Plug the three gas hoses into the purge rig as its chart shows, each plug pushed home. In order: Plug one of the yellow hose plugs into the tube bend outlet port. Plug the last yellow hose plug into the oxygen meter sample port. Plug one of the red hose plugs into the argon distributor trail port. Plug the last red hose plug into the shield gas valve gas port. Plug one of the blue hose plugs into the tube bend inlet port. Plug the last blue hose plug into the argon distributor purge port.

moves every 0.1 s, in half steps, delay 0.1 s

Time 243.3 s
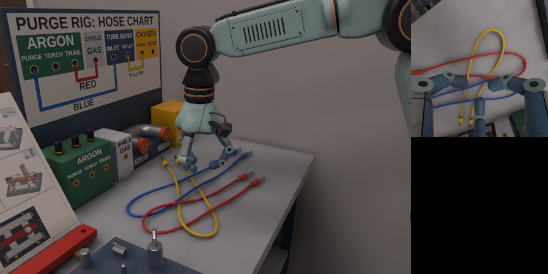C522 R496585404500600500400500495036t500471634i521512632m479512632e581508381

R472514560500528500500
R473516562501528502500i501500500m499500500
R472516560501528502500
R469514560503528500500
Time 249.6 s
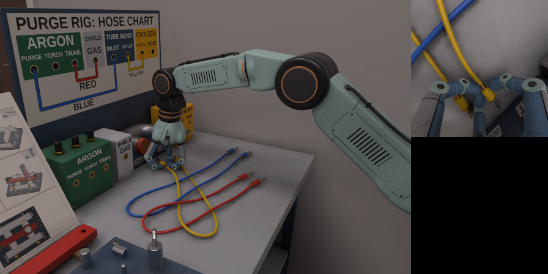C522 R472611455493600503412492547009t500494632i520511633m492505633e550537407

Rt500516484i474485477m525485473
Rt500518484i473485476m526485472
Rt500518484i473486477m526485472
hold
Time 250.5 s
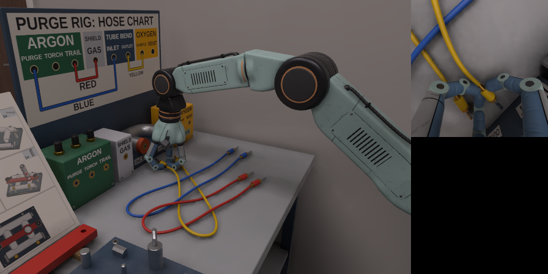C522 R472612455493600503412492547006t500493631i518508631m494502631e550537407

Rt500479504i506506502m482514502
Rt500485504i507505502m486511502
Rt500489503i503502501m495503501
R500504500m500500501
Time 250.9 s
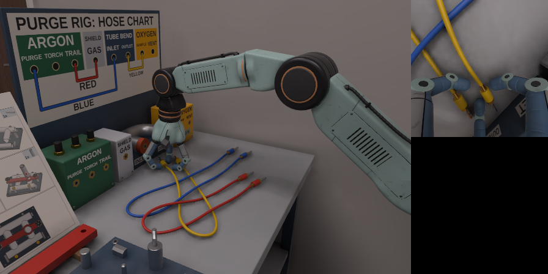C522 R472611455493600503412492547037t500474631i523513632m477514632e550537407

Ri499499500
Rm502499500
Rt500496503
Rt500497503
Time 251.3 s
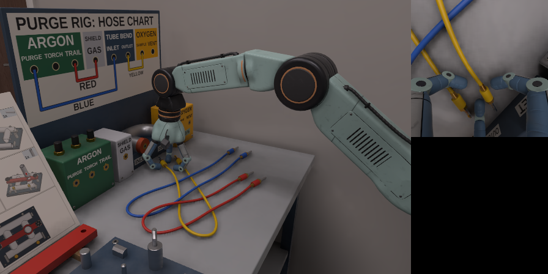C522 R472611455493600503412492547040t500471632i523513632m477514633e550537407

Rt500498503
R500506500500500500500t500498503
R500504500t500498503
Rt500498503
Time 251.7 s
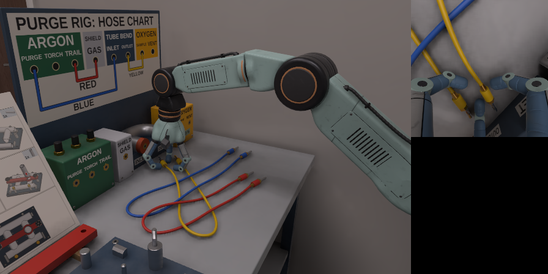C522 R472611455493600503412492547039t500471632i523513632m477514633e550537407

Rt500499503
R500502500
hold
R498502501t500499502
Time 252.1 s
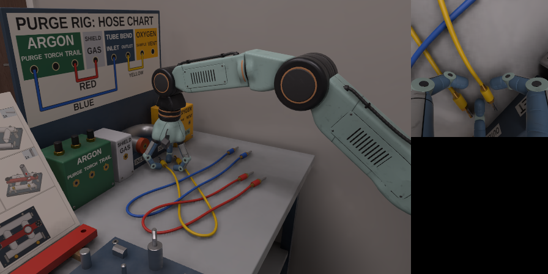C522 R473611455493600503412493547038t500472634i523513632m477514633e550537407

R498500501
R498498501
Rt500500501
Rt500501499
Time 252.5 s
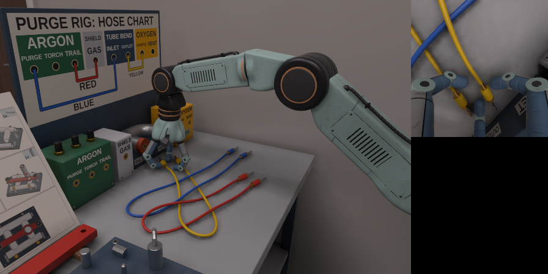C522 R472610455493600503412493547038t500472635i523513632m477514633e550537407

R500500500
hold
Rt500501499
Rt500501499
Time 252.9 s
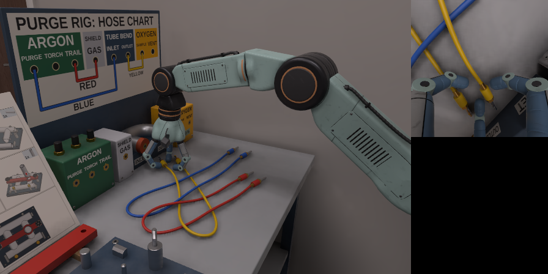C522 R472610455493600503412492547038t500473634i523513632m477514633e550537407

R500494500
R500482500
R497474503499496496500
R494472505496486493500
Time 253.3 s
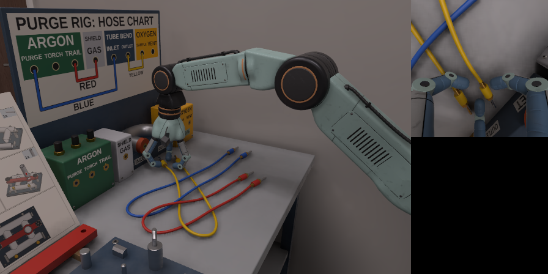C522 R472609455493600503412492547037t500474633i523513632m477514633e550537407

R492480506495480491500
R495494507497484490500
R497504505499490493500
hold
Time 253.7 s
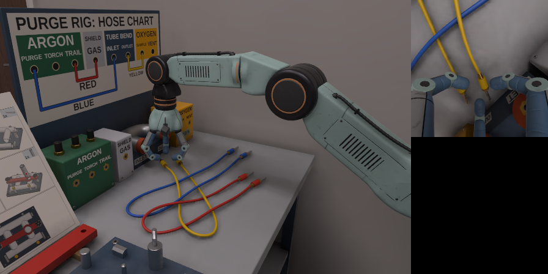C522 R471604456499600500407499537037t500474633i523513632m477514633e546544410

R500502500500498500500
hold
hold
R500502500501504504500
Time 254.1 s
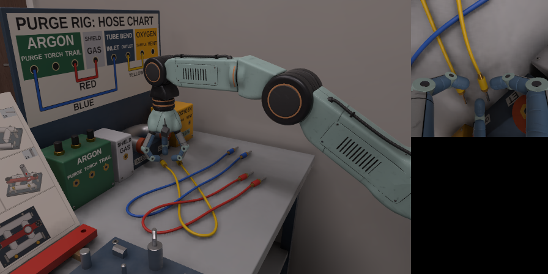C522 R471605456500600500406500534037t500474633i523513632m477514633e545546410

R500504497503510510500
R500506494506514513500
R499508493507514515500
R498510494507512515500
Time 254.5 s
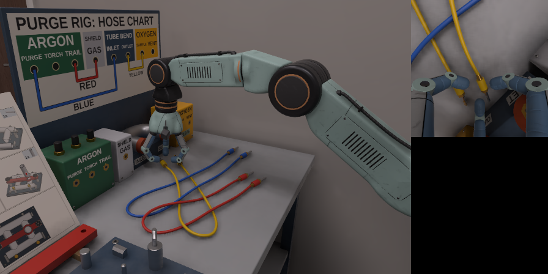C522 R471606456494600503409493540037t500474633i523513632m477514633e548540408

R499510496506510510500
R500510497504506507500
R502512499
R502510499501502502500
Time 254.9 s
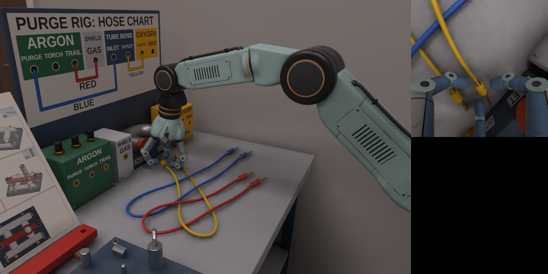C522 R470609455486599508413484546037t500474633i523513632m477514633e552533405

R500512500501502502500
R500512500
R500512500
R498500501
